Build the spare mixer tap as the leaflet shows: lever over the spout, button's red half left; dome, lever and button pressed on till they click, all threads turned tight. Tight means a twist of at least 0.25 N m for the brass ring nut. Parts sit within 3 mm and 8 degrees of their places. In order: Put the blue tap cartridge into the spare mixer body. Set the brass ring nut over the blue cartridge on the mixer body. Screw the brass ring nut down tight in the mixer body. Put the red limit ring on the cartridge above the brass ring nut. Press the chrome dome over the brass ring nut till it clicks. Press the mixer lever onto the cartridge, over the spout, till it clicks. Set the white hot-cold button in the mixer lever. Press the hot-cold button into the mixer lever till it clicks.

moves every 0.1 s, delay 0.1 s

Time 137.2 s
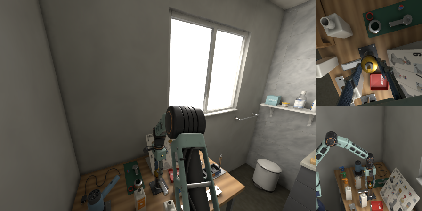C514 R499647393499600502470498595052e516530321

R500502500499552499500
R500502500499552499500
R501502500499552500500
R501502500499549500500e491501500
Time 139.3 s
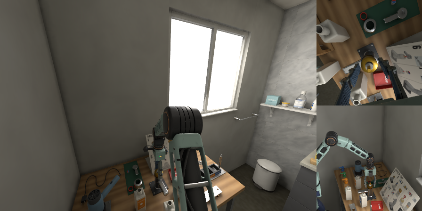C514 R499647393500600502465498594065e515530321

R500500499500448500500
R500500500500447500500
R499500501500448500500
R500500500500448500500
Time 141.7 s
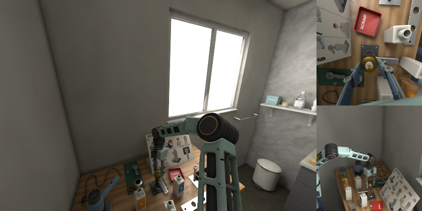C514 R499647393500600502566501425053e544540327

hold
hold
hold
hold
R500500499500523500500
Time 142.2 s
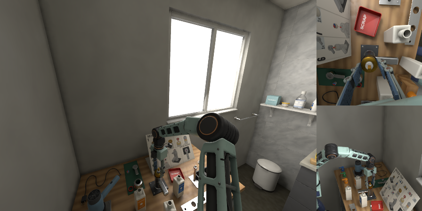C514 R499647393500600502566501425052e544540327

R500500499500546500500
R500500499499554500500
R500501500499554500500e485492497
R500501500499555499500
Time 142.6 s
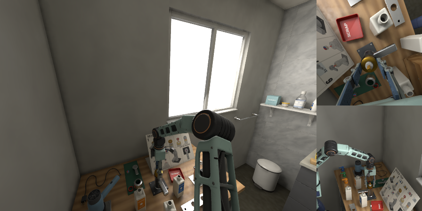C514 R499647393499600502509502400052e539537325

R500501500498555499500
R500501500498554500500
R500501500498555500500
R500501500498554500500e488498499
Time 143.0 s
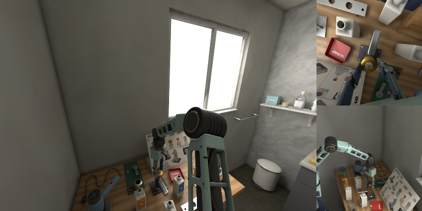C514 R499647393500600503433502425052e532533323

R500501500499554501500
R500501500499555501500
R500501500499554501500
R500501500499555501500
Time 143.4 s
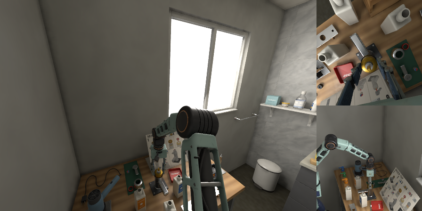C514 R499647393500600502400500497052e525532322

R500501500499554501500
R500501500500554500500
R500501500500555500500e489498497
R500501500500554500500
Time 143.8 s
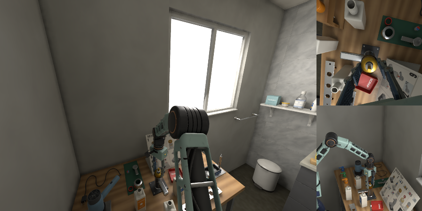C514 R499647393500600502429498570052e518531321

R500501500499555500500
R500501500499555500500
R500501500499554499500
R500501500499555499500
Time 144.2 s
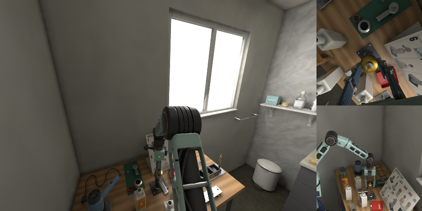C514 R499647393499600502504498600052e513530320

R500501500499550500500
R500501500499533500500e495501500
R500501500500513500490
hold
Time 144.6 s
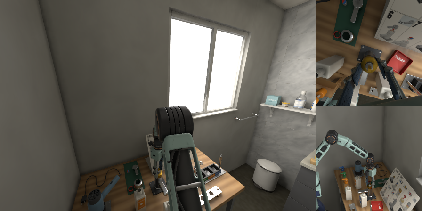C514 R499647393500600502556499583053e508530320

hold
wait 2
R500501500500502500515
R500501500500500500500
hold
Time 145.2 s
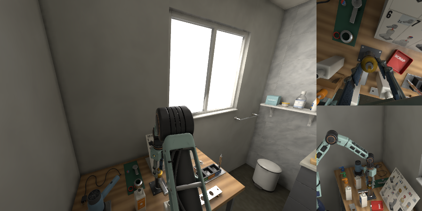C514 R499647393499600502556499583054e508530320

R500499500
R500499500
hold
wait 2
R500495500500499500500
